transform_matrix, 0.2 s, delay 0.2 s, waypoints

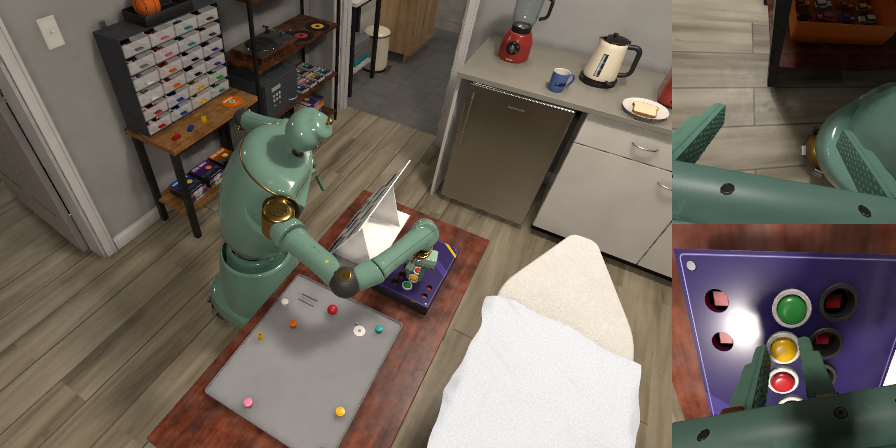R 627 -286 788, 0 0 -100, -98 21 0, 29. L 209 352 558, 49 -42 -77, -65 -76 0, 110. Base. Camera 403 -1207 1930, -4 71 -71, 100 8 3
right matrix: -0.213 -0.977 0.000 0.627 -0.977 0.213 -0.003 -0.286 0.003 0.000 -1.000 0.788; gripper: 0.029
left matrix: 0.581 -0.652 0.487 0.209 -0.503 -0.758 -0.415 0.352 0.640 -0.003 -0.768 0.558; gripper: 0.110
base: 0.000 0.000 0.000

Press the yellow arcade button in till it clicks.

right matrix: -0.224 -0.975 0.005 0.627 -0.975 0.224 -0.005 -0.286 0.003 -0.005 -1.000 0.798
left matrix: 0.591 -0.642 0.488 0.208 -0.501 -0.766 -0.402 0.353 0.632 -0.006 -0.775 0.558
base: 0.000 0.000 0.001
